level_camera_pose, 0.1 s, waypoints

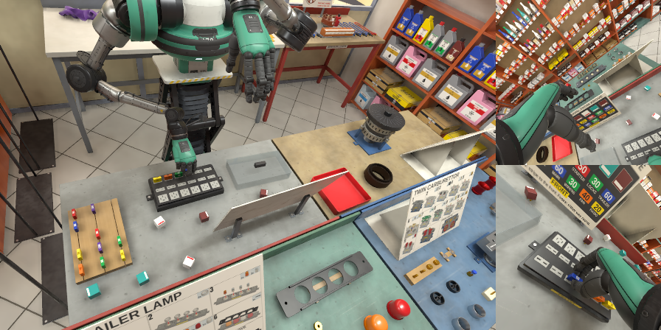R -80 810 659, 0 100 -3, 49 -3 -87, 3, tips 15 37 124, 24 55 125, 5 54 125, -10 43 56, -22 41 51. L 43 317 529, 0 100 0, -46 0 89, 96, tips 15 12 123, 21 -106 124, 4 -106 125, -13 -107 122, -28 -104 102. Base. Camera 871, 14 74 66, 98 -19 0
R480702415500600497549497413003t500500500i500500500m500500500r500500500l500500500 L511579382500600500454500589096t500500500i500500500m500500500r500500500l500500500 B500500500

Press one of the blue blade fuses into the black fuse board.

R480705415500600497548498412000t504534483i496484493m500483490
